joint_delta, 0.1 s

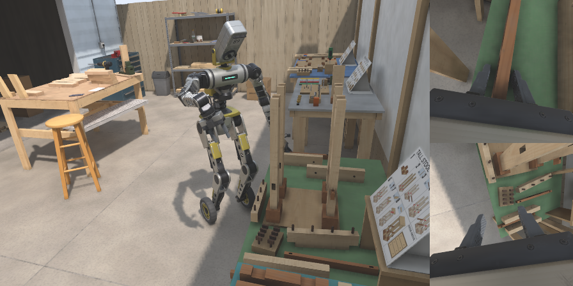R joints 83 36 -56 35 -97 91 -140, 623 -361 543, 21 35 -91, 65 65 40, 59. L joints -19 32 -30 43 99 27 -17, 152 505 19, 49 46 -74, 68 -73 0, 40. Torso joints 398. Base. Camera 1822 -1001 1107, -82 41 -40, 47 88 -7

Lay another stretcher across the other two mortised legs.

L500501498498497500506460
